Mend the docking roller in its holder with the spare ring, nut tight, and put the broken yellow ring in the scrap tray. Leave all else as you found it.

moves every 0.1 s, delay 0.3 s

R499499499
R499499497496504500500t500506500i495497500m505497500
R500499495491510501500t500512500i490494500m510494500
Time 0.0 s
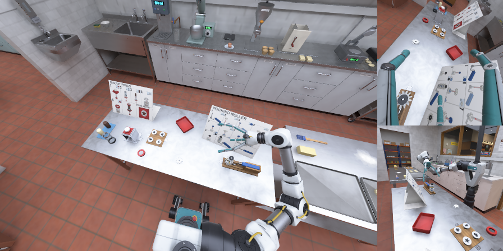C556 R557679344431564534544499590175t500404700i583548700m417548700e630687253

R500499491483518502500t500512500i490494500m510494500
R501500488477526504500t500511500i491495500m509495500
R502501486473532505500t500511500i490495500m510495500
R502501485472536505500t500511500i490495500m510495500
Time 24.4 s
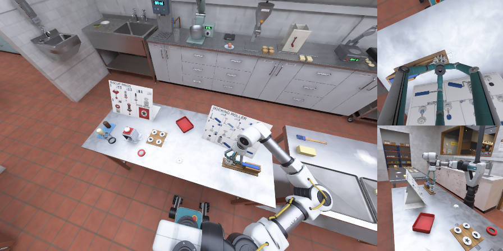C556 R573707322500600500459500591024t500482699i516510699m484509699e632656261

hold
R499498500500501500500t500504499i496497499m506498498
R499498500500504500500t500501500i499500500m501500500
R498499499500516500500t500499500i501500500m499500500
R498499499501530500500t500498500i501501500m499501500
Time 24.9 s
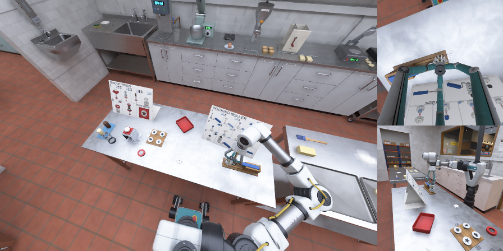C556 R573707322500600500457500590025t500481699i516510699m484509700e632656261

R498499499501547500500t500498500i502501500m498501500e502498496
R499499499500560500500t500498500i502502500m498501500
R499498499500567500500t500496500i503502500m496502500
R499499499500570500500i503501500
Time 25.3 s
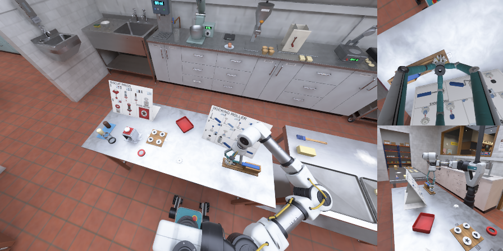C556 R573707322500600500473500596029t500479700i518510700m482511700e632657261

R499499499500571500500i502501500
R499499499500571500500e502497496
R499499499500571500500
R499498499500571500500
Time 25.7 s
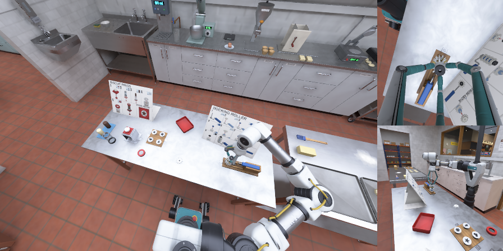C556 R573707322500600500546500589036t500475700i521512700m478513700e632656260

R499499499500571500500
R499499499500571500500
R499499499500571500500
R498498499500571500500e501497498
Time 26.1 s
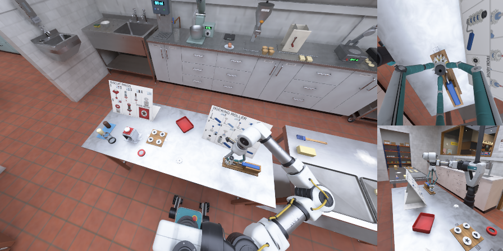C556 R573707322500600500597500524038t500475700i522513700m478513700e633655260

R498498499500571500500
R498498499500571500500
R499499499500570500500
R499499499500570500500
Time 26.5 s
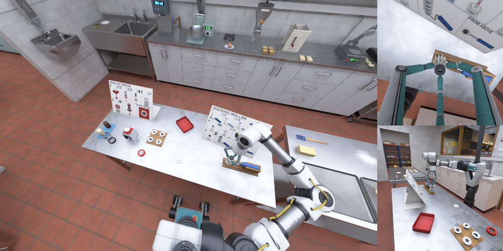C556 R573707322500600500582500443038t500475700i522513700m478513700e633655260

R499499500500571500500e502498496
R499499500500571499500
R499499499500571499500
R498499499500571500500
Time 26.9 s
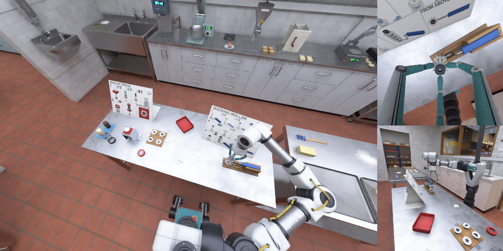C556 R573707322500600500512500401038t500475700i522513700m478513700e633654259

R498499499500571500500
R499499499500569500500e501498498
R499499499500561500500
R499498500500550500500
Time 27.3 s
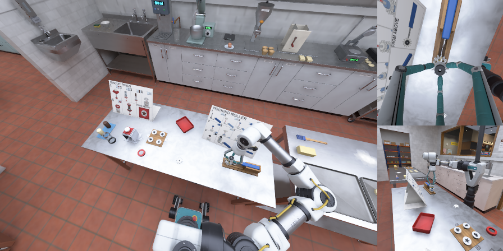C556 R573707322500600500433500426038t500475700i522513700m478513700e633653260

R499498499500532500500
R499499499500516500500
hold
hold
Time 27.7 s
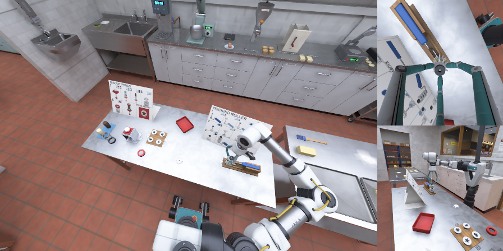C556 R573707322500600500400500491038t500475700i522513700m478513700e633652259

hold
R498498499500499500500t500503500i497498500m503498500
R498498499500498500500t500505500i495497500m505497500
Rt500505500
R499499500500497500500t500505500i495497500m505497500
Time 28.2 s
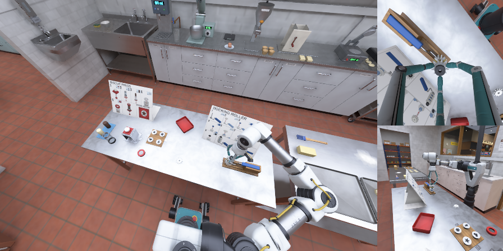C556 R573707322500600500400500505038t500475700i522513700m478513700e633652259

R499499500500486500500t500501500i495497500m505497500
R499499499500471500500t500504499i495497498m506496498
R499499499500453500500t500508497i490494496m511494496
R499499499500440499500t500509497i490493496e501500498
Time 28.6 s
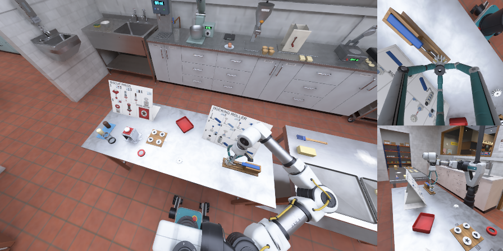C556 R573707322500600500400500503027t500480700i517510700m482510700e633652259

R499498499500433499500m511496496
R498498499500430500500i491492496m512496496
R498498499500429500500
R499498500500429500500t500509498i490491496m512495496
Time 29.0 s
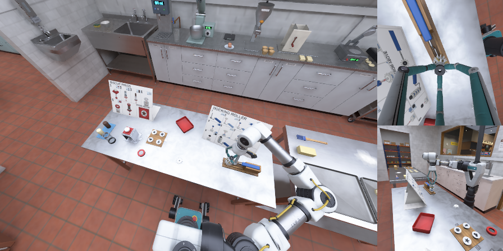C556 R573707322500600500410500457025t500481699i515510699m483509700e633653259

R499498499501429500500t500509497i488491495m513494495e502501496
R499498499501429500500t500510497i488490495m514494495
R499498499500429500500i487490495
R498498499500429500500
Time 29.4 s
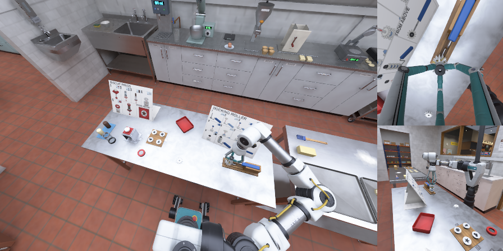C556 R573707322500600500472500404024t500481699i516510699m484509700e633654260

R498499500500429500500
R498498499500429500500e501501498
R499498499500429500500
R498498499500429500500
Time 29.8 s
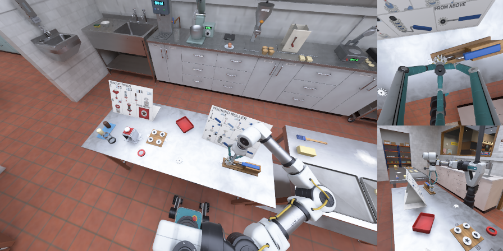C556 R573707322500600500554500416024t500481699i516509699m484509699e633654260

R499498499500429500500
R498498499500429500500
R498498499500429500500e502501497
R498498499500429500500
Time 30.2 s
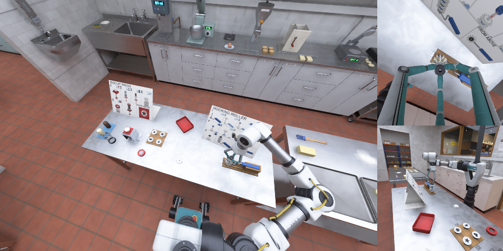C556 R573707322500600500599500485024t500481699i516509699m484509699e633655260

R499498499500429500500
R499498499500429500500
R499498499500429500500
R498498499500430500500e501501498
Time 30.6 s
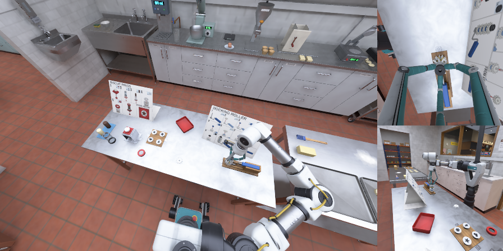C556 R573707322500600500577500564024t500481699i516509699m484510699e632655260

R498498500500438500500
R498498500500450500500
R499499499500468500500
hold
